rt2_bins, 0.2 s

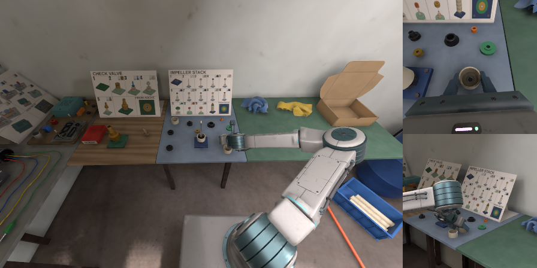R 613 13 823, 70 13 -70, 18 -98 0, 47. Camera 3 151 1525, 67 1 -74, 1 -100 0

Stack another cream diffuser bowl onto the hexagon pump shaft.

0 128 128 128 128 128 128 170
